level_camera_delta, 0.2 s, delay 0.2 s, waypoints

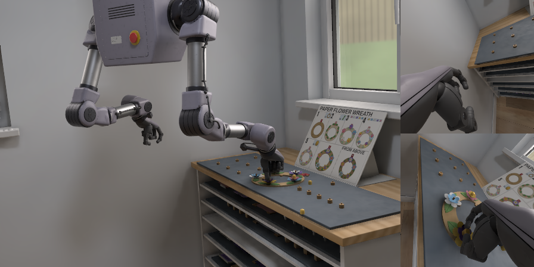R 233 486 1780, 0 100 0, 40 0 92, 3, tips 15 33 109, 22 56 109, 5 45 62, -12 43 56, -28 40 51. L -238 370 2083, 0 100 0, -49 0 -87, 23, tips 15 -20 108, 23 -73 109, 5 -43 74, -11 -40 66, -27 -37 59. Base. Camera 519, -1 16 99, 100 7 0

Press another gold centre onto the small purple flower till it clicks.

R500500500501501500507t500495500i500506500m500500501r500500501l500500501 L500500500500502499499t500500500i500500500m500500500r500500499l500500500 B500500499
